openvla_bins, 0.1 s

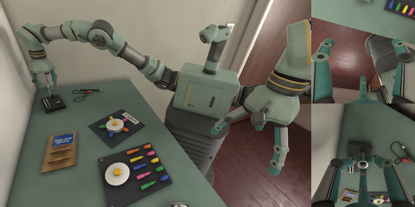R -522 -79 729, -9 82 56, 94 -11 31, 16, tips 0 -17 147, 14 8 147, -13 8 146. L 237 93 380, -9 82 57, -94 -26 22, 142, tips 0 82 147, 71 -41 147, -71 -41 147. Base. Camera 1324, 10 -82 -57

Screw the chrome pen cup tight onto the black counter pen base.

128 128 128 124 160 150 3 128 128 128 128 128 128 128 128 128 128 128 128 128 128 128 255 128 128 128 128 128 128 128 128 128 128 128 128
